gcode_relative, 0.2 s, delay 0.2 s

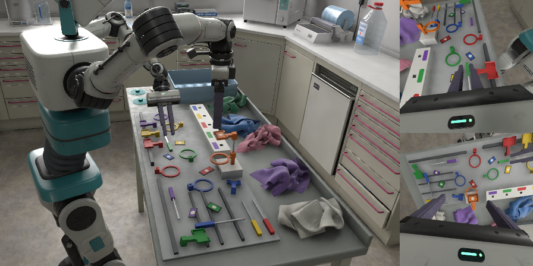R 399 -330 255, 0 -1 -100, 57 82 0, 128. L 368 -64 69, -19 -68 -71, -96 27 0, 19. Base. Camera -183 -1126 738, 48 73 -49, 85 -53 3

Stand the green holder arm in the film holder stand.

T2 G91 G1 X0.3 Y0.0 Z-14.5
